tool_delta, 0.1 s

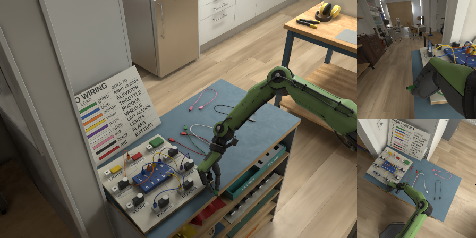R 89 1033 778, 22 78 -59, -93 -1 -37, 1, tips 16 35 125, 16 58 126, 7 44 65, -10 41 58. Base. Camera 1941, -3 66 75, 100 4 0

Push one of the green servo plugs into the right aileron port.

R509500489504503498499t500507498i501493498m500500501r500500499 B500500500
